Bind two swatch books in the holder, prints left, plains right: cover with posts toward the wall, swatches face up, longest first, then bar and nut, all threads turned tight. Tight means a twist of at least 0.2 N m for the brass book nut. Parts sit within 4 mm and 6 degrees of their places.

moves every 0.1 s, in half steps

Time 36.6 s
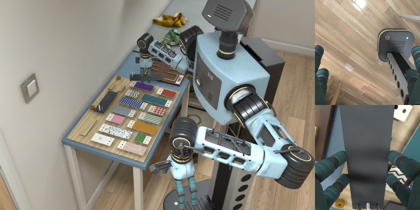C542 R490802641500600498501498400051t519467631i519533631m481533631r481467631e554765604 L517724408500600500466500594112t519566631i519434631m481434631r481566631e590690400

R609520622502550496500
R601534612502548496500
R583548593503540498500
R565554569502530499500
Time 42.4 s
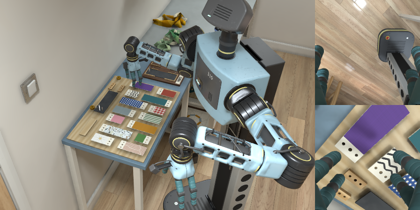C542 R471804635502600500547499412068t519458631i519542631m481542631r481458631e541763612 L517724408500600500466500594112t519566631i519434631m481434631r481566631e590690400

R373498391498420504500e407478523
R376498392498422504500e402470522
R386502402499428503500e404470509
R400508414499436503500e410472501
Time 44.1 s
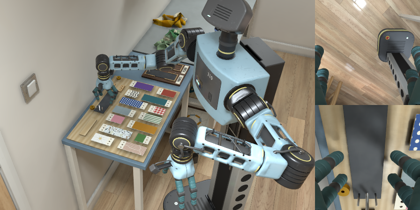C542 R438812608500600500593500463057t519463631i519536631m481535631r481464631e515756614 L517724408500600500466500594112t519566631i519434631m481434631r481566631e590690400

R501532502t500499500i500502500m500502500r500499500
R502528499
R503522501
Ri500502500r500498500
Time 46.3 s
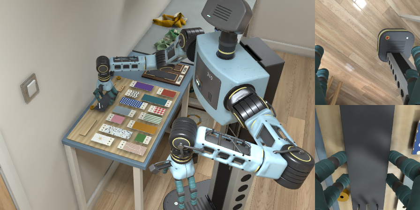C542 R439812609500600500592500462051t519467631i519534631m481534631r481467631e515756614 L517724408500600500466500594112t519566631i519434631m481434631r481566631e590690400

R546438545500524500500
R568446567499536498500e563500533
R592466592499548498500e581504529
R608482608498558497500e595508521
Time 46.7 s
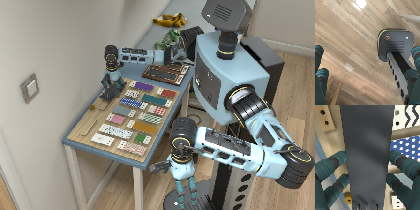C542 R450804620499600500582500443050t519467631i519534631m481534631r481467631e525756619 L517724408500600500466500594112t519566631i519434631m481434631r481566631e590690400

R617494620501564497500e601506516
R621500622501566497500e596504507
R622502624501566497500e591502501
R623502623500566496500e581500497
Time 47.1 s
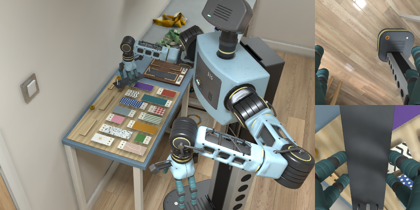C542 R470804640500600499556499417050t519467631i519534631m481534631r481467631e542757621 L517724408500600500466500594112t519566631i519434631m481434631r481566631e590690400

R623500623501566495500e571498496
R623500623501566495500e562494495
R623500623502566496500e551492496
R624502625502564496500e543488498
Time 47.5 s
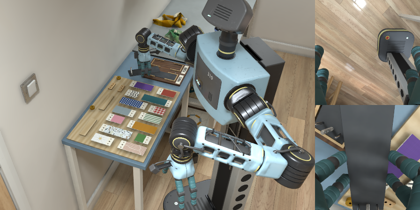C542 R490804660501600499521498402050t519467631i519534631m481533631r481467631e553756620 L517724408500600500466500594112t519566631i519434631m481434631r481566631e590690400

R625502622502566496500e533486504
R625504622502564496500e523484512
R620512616501562497500
R611524609502558496500
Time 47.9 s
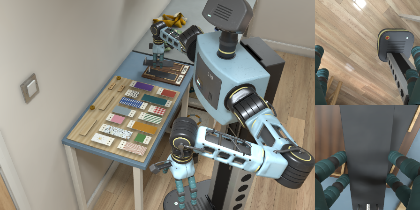C542 R510805680501600498485498401050t519467631i519534631m481533631r481467631e557753621 L517724409500600500466500594112t519566631i519434631m481434631r481566631e590690400

R590540589502548496500
R569550569503538498500
R544546541503524498500
R525534523
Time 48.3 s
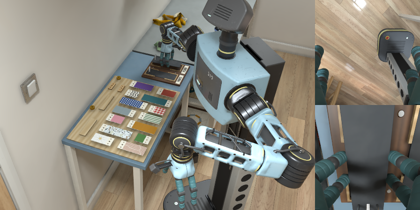C542 R521812691502600498465499406050t519467631i519534631m481533631r481467631e556751625 L517724409500600500466500594112t519566631i519434631m481434631r481566631e590690400

R511520507
R505508501502502499500
hold
R502500499
hold
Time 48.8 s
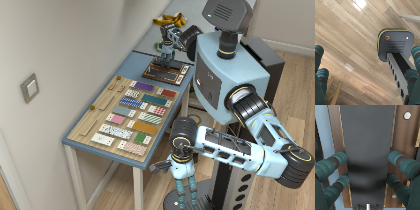C542 R522814691503600499463500407050t519467631i519534631m481533631r481467631e555751625 L517724409500600500466500594112t519566631i519434631m481434631r481566631e590690400

hold
R500500500
R500502500
R500506500
R500508500
R500510500
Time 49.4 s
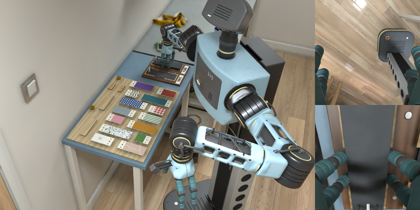C542 R522815691503600499463500407050t519467631i519534631m481533631r481467631e555751625 L517724409500600500466500594112t519566631i519434631m481434631r481566631e590690400

R500508500500502500500
R498504501
R495502503t500511498i500482496m500482496r500518496
Rt500504499i500494499m500494499r500506499
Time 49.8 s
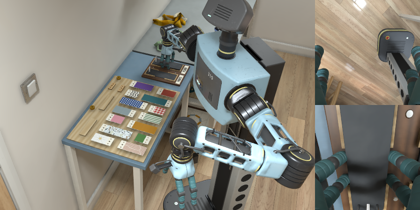C542 R522816692503600499462500407051t519467631i519534631m481534631r481467631e554751625 L517724408500600500466500594112t519566631i519434631m481434631r481566631e590690400

Rt500499500i500501500m500501500r500499500
Rt500497500i500503500m500503500r500497500
Rt500495500i500505500m500505500r500495500
Rt500495500i500505500m500505500r500494500
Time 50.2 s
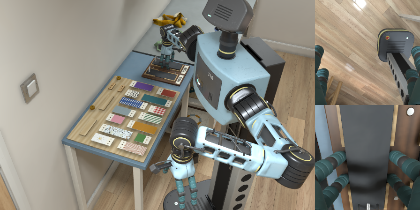C542 R521816692503600499463500407057t519464631i519537631m481536631r481465631e554751625 L518724408500600500466500594112t519566631i519434631m481434631r481566631e590690400

Ri500503500m500505500r500494500
Rm500504500r500495500
Rm500503500r500496500
hold
Rr500498501
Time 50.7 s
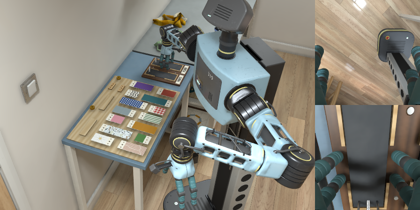C542 R521816692503600499463500407063t519460631i519539631m481541631r481459631e554751625 L517724408500600500466500594112t519566631i519434631m481434631r481566631e590690400

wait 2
Rm500499500e506492506
Rm500498500r500500501e520474519
Rr500501500e533456529
Re536442539
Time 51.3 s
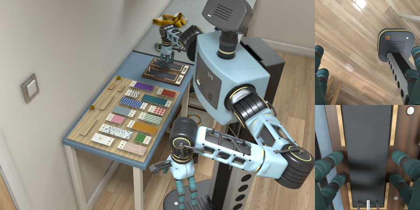C542 R521816692503600499463500407063t519460631i519539631m481540631r481459632e557748627 L517724408500600500466500594112t519566631i519434631m481434631r481566631e590689400

Re533434541
R502496499e525438536
R502486499r500501500
R500470496498502501500
